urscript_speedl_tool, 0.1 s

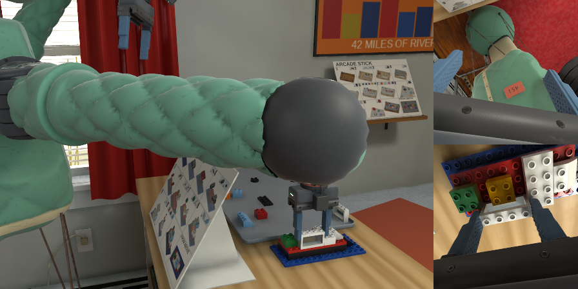R 225 466 864, 0 100 -1, 97 0 26, 63. L -205 25 993, -9 97 -24, -21 -26 -94, 110. Base. Camera 1336, 0 27 96, 100 2 0

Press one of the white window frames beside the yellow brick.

speedl(in_tool([0.000, 0.000, 0.000, 0.00, 0.00, 0.00]), a=5) # right
rq_move(75) # right
speedl(in_tool([0.000, 0.000, 0.000, 0.00, 0.00, 0.00]), a=5) # left
rq_move(0) # left
set_base([0.000, 0.000, 0.00])
